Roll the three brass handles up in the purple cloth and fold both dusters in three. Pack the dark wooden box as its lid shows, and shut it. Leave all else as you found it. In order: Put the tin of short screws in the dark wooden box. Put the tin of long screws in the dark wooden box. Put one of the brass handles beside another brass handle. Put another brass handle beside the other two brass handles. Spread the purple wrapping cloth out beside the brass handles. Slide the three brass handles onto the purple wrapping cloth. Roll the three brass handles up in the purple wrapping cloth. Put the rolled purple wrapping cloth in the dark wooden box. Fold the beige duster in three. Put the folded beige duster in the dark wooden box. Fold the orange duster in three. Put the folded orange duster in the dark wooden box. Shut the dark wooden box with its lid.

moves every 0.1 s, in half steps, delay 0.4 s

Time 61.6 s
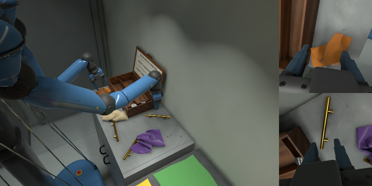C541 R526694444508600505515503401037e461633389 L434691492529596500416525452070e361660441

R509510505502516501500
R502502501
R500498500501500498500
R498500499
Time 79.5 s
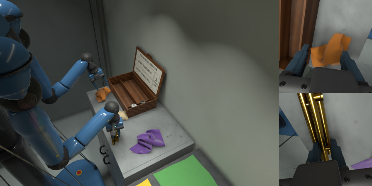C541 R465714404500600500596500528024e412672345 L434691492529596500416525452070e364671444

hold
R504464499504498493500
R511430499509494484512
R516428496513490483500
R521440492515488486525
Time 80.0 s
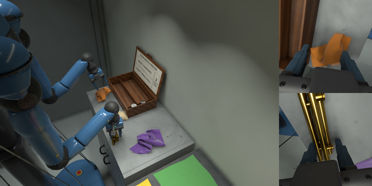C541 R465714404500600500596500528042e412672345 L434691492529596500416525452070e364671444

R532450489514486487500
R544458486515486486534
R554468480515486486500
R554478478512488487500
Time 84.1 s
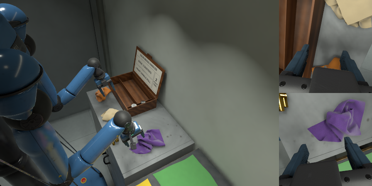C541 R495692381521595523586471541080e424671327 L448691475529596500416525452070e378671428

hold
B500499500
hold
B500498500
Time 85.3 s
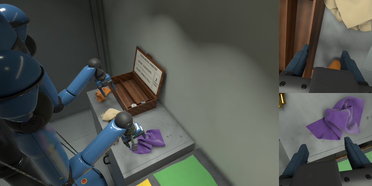C541 R496692380521595523586471541080e425671325 L449691474529596500416525452070e380671426

B501496500
B501496500
B501495500
B501495500
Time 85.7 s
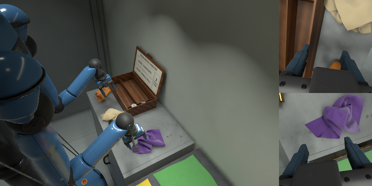C541 R497692379521595523586471541080e426671324 L450691472529596500416525452070e381671425

B501495500
B502494500
B500501500
B499509499
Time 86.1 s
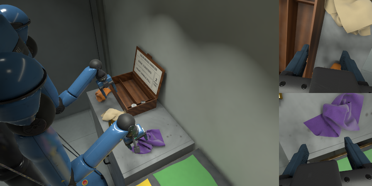C541 R498692377521595523586471541080e427671323 L452691471528596500416525452070e382671423

B498513500
hold
hold
hold
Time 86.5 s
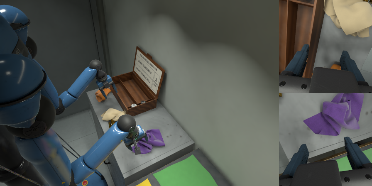C541 R498692377520595523586471541080e427671323 L452691471528596500416525452070e382671424

hold
hold
hold
hold
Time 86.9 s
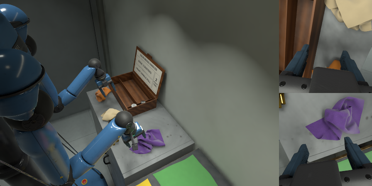C541 R496692380521595523586471541080e426671325 L449691473529596500416525452070e380671425

hold
hold
hold
hold
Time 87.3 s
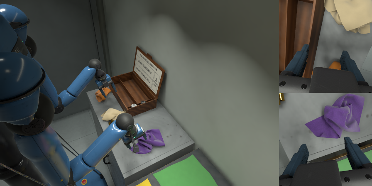C541 R497692379521595523586471541080e426671325 L450691473528596500416525452070e380671425

hold
hold
hold
hold
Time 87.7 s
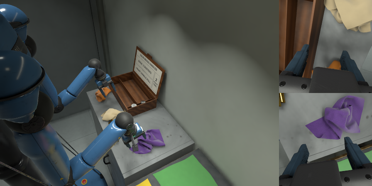C541 R497692379521595523586471541080e426671325 L450691473528596500416525452070e380671425

B500501500
B499503500
B499505500
B499505500
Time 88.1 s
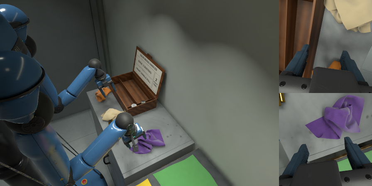C541 R496692379521595523586471541080e426671325 L449691473529596500416525452070e380671425

R498498501500500500496 L498500501500500500496 B500500500
R500500500499506502500 L517496486498494499500
R503504497501518504492 L548490458496482501492
R504506495502524507500 L567490442494476500500
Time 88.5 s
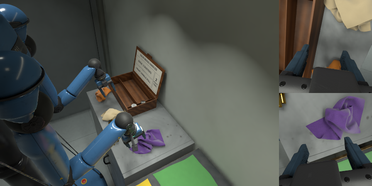C541 R495692380521595523586471541080e425671326 L448691474528596500416525452070e379671426

R500504500502526509496 L567492442492476500496
R497504503500526508500 L564494446490474499500
R497506503500526506496 L563494448490474499496
R498506501500526506500 L565496448492476500500
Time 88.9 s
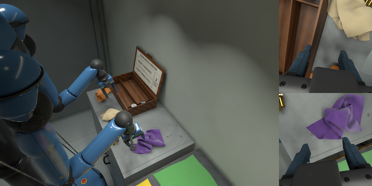C541 R496693380520596521592475529068e425671326 L459690465528596501423523440058e382671427

R500508500502524507496 L568496447492476498496
R500510500502524509500 L568496447492474498500
R500510500500526508495 L565498448492474500500
R499508502500528506500 L565500450491474502500
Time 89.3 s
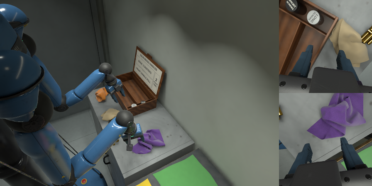C541 R495694381519597517597479512064e427672327 L472689455528596500435519426054e390670428

R497510503500530508495 L564502452492472506495
R497514503498530508500 L566504453493470510500
R499516504498530508495 L567508451493470510500
R499518504498532508500 L567510451493470510500
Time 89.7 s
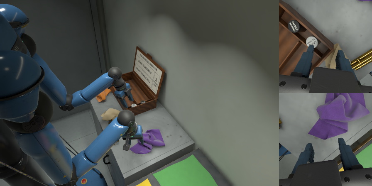C541 R495696381516598515598485492055e428672328 L487689443528596500451514414050e400667427

R499518504498532508495 L566512453493470510495
R498518506497530510500 L561512455493470510500
R496518505497530510500 L555514460493470510500
R496518505498530508500 L552520465494474507500
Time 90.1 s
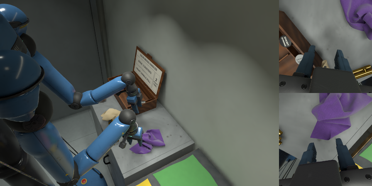C541 R495700382513599509594490468045e430672329 L501690432519598501472506404045e416661425

R498516506498530508496 L547524466497480503496
R496516505498528508500 L543530469499484504500
R494518507496526507500 L539536472499484504500
R496518507496526507500 L536544475499484502500
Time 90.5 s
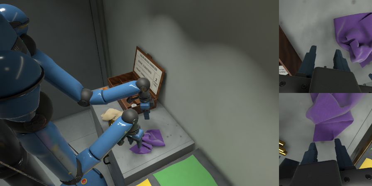C541 R494704383508600505585496447040e432671331 L514694423511599500494500400040e429653422

R496518507498528508500 L533548479499484502500
R496514505498520506500 L523536484499490502500
R498506501499508504503 L510514495500496500503
L500502500
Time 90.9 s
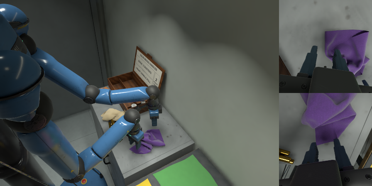C541 R494708384503600501572498430036e434671333 L523703416508600501507500400036e439644419

R498498499
R498498499500500500495
L500500500500500500495
L500500500
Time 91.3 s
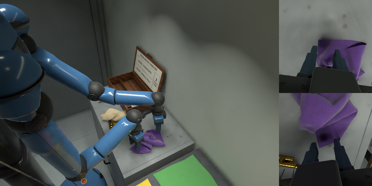C541 R493710385500600500565500424039e435671334 L526707414507600501512500401036e443640417

hold
hold
hold
hold
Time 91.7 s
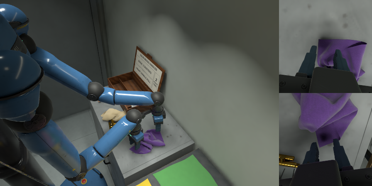C541 R493710385500600500565500424034e435671334 L526707414507600501512500401034e443640417

R500502500 L500502500
R500510500 L500512500
R500518500 L500524500
R501522498 L501530498
R501524498 L501530498
R499524498 L501528498
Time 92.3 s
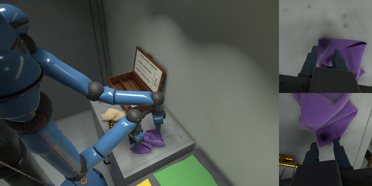C541 R493710385500600500565500424034e435671334 L526708414507600501512500401034e443640417

R498520499 L501526498
R498512499 L500516500
R500504500
L500500500
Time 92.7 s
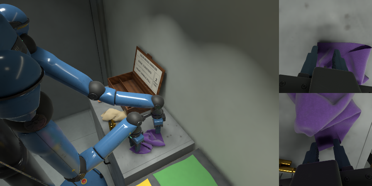C541 R493716384500600500565500424034e434671333 L526715414507600501512500401034e445637417

hold
hold
hold
L500502500
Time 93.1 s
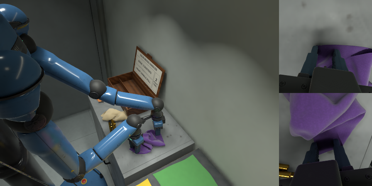C541 R493718384500600500565500424034e434671333 L526718414507600501512500401034e446636417

R500502500 L500504500
L500506500
R500502500 L500508500
R500504500 L500508500
hold
R500504500500500500493 L498508499500500500494
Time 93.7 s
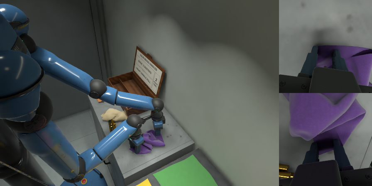C541 R493718384500600500565500424034e434671333 L527718414507600501512500401034e446635417

hold
R500506500 L500510500
hold
L498508499
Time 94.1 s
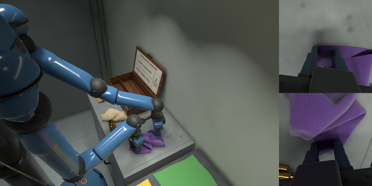C541 R493718384500600500565500424034e434671333 L527718414507600501512500401034e447634417

L498508501
R500504500500500500495 L498508501500500500494
L498510501
hold
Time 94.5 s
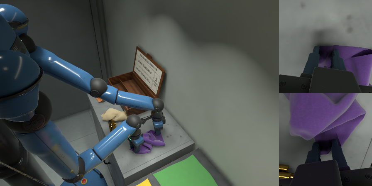C541 R493718384500600500565500424027e433671333 L527718414507600501512500401028e447634417

hold
R502506499499500502494 L498510499499500502494
hold
L498508501
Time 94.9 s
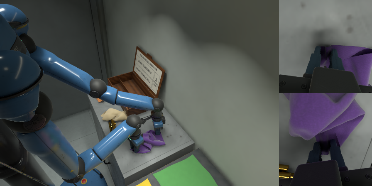C541 R493718384500600500565500424022e433671332 L527718414507600501512500401022e447634417

R500506500
R500506500500500500495 L498510499500500500494
hold
hold
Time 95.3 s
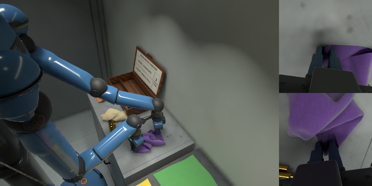C541 R493718384500600500565500424016e434671333 L527718414507600501512500401017e447634417

hold
R500506500500500500496 L498510501500500500496
hold
L498508499
hold
